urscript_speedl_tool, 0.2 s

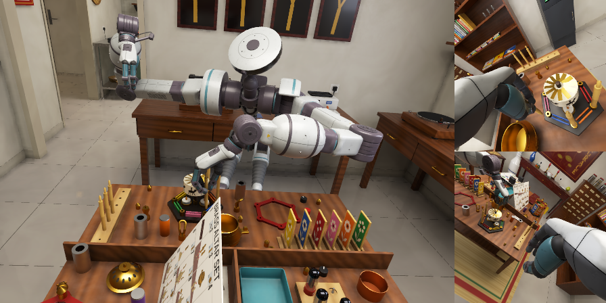R -382 321 1232, 0 100 0, 13 0 -99, 24, tips 21 35 153, 30 80 155, 6 81 154. L -22 564 853, 2 100 3, 97 -2 26, 0, tips 23 -51 152, 30 -68 152, 4 -72 153. Base. Camera 1475, 4 44 90, 100 -8 0

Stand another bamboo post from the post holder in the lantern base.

speedl(in_tool([0.000, 0.000, 0.000, 0.00, 0.00, 0.00]), a=5) # right
rq_move(203) # right
set_thumb([0.000, 0.000, 0.000]) # right
set_index([0.000, 0.000, 0.000]) # right
set_middle([0.000, 0.000, 0.000]) # right
speedl(in_tool([0.036, 0.009, 0.053, 0.12, -0.06, 0.00]), a=5) # left
rq_move(255) # left
set_thumb([0.000, 0.000, 0.000]) # left
set_index([0.000, 0.000, 0.000]) # left
set_middle([0.000, 0.000, 0.000]) # left
set_base([0.000, 0.000, 0.00])
